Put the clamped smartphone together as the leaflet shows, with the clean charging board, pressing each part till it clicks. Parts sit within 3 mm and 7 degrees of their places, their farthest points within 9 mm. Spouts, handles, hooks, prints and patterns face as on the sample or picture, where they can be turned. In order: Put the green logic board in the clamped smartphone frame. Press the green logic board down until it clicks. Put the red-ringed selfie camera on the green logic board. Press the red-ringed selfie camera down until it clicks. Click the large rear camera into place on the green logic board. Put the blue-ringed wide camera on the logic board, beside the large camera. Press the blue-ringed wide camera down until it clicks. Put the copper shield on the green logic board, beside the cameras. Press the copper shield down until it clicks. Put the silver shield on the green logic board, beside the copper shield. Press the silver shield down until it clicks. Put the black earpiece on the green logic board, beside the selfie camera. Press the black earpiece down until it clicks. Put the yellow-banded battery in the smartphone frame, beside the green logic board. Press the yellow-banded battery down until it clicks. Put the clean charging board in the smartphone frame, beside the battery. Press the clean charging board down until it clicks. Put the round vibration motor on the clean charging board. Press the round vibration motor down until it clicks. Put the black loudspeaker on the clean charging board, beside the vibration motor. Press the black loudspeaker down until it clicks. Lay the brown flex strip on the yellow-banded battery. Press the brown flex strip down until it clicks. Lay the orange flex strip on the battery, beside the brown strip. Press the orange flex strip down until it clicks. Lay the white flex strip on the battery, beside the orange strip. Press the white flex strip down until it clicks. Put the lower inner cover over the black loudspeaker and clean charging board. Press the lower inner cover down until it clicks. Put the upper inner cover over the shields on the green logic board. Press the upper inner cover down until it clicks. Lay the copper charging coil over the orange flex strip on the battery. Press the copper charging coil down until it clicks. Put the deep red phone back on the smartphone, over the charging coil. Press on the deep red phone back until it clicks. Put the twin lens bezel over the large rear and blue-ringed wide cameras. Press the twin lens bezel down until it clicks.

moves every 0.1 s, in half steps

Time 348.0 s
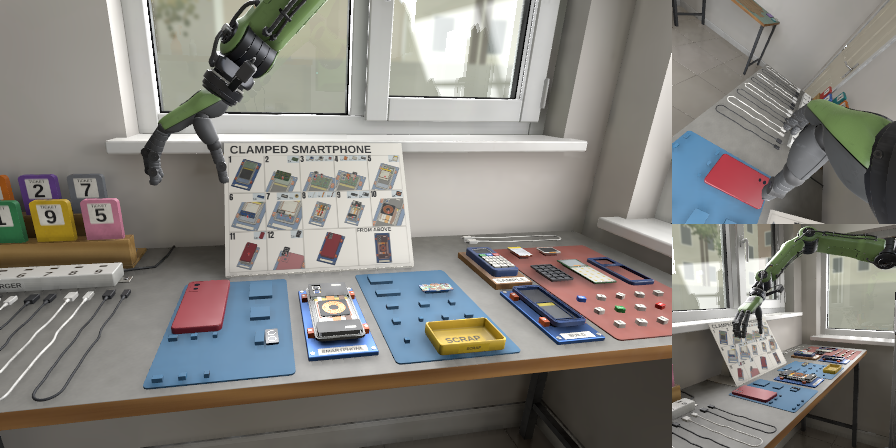C519 R443536411500600500401500483091t515494624i521600625m504600625r488600621e521443402

R500552500e498544499
R498556499e497546498
R497552500e497544498
R497548500e500544500
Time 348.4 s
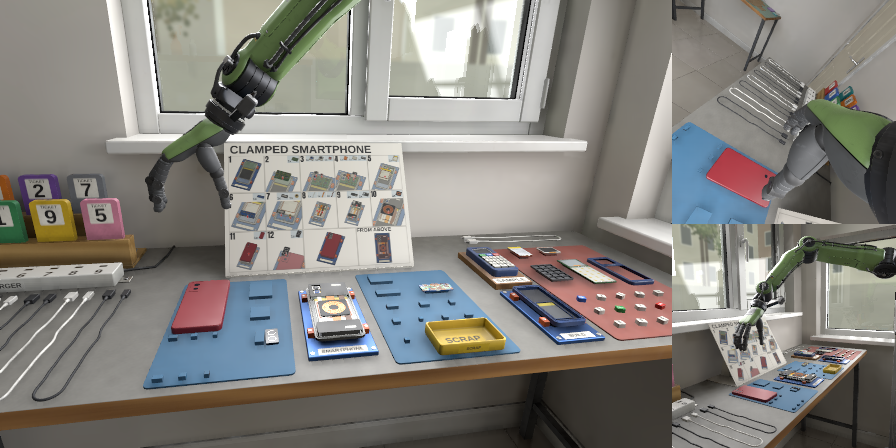C519 R443547411501600501401501484091t515494624i521600625m504600625r488600621e520453402

R497548500e500544500
R497548500e500544500
R497546500e500544500
R497546500e502544501
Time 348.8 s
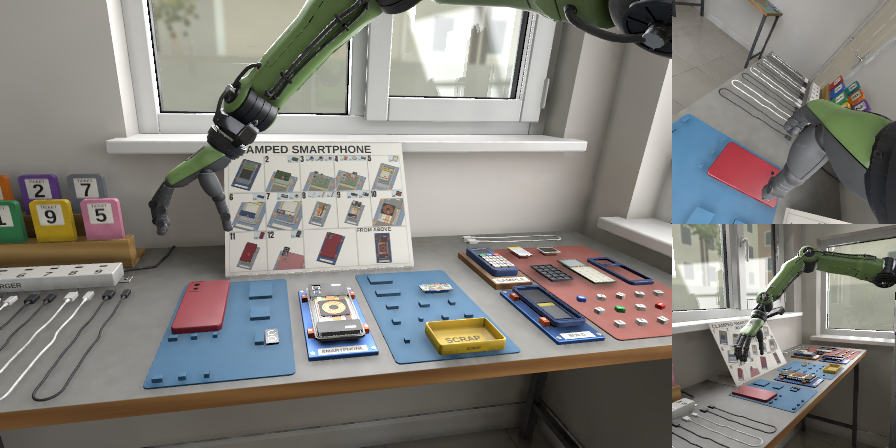C519 R443557411501600501401501484091t515494624i521600625m504600625r488600621e520463402

R497546500e502544501
R497548500e500544500
R497548500e500544500
R497548500e500544500
